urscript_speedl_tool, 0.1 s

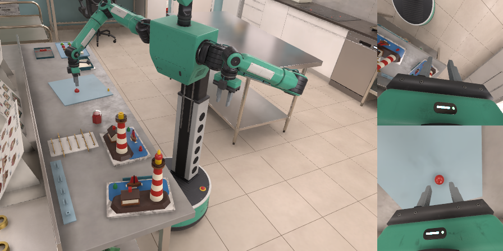R -654 1008 1875, 0 100 0, 46 -1 -89, 46. L 220 674 1199, -1 100 1, 78 2 -63, 40. Base. Camera 1085, 6 56 82, 100 -10 0

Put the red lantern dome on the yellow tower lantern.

speedl(in_tool([-0.004, -0.005, 0.110, 0.00, -0.05, 0.00]), a=5) # right
rq_move(148) # right
speedl(in_tool([0.000, 0.000, 0.000, 0.00, 0.00, 0.00]), a=5) # left
rq_move(162) # left
set_base([0.000, 0.000, 0.00])
